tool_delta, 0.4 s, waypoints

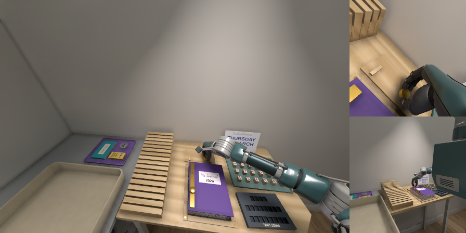R 182 567 440, 0 100 0, -9 0 100, 18, tips 15 31 124, 24 63 125, 7 64 125, -10 41 58, -21 41 52. Base. Camera 608, 0 55 84, 100 0 0

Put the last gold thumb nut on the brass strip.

R545475443499500457485t502515495i499493498m499493497r500501499l500501499
